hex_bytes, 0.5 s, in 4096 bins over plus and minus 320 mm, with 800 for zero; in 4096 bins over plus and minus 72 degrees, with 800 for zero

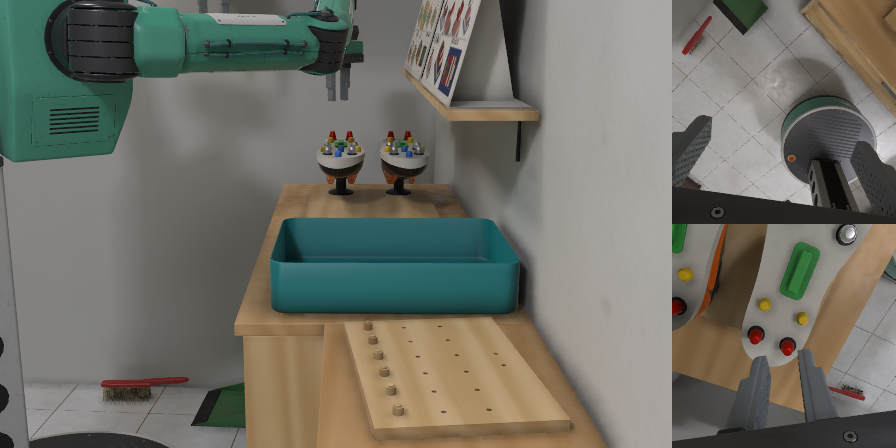R 4 179 1913, 1 100 0, -86 1 -51, 23. L -299 -6 2098, 0 100 0, 55 0 -84, 110. Base. Camera 431, 0 24 97, 100 0 0

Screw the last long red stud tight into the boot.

80684D78F7FF7F983ECB88017FE801800800800000800800800
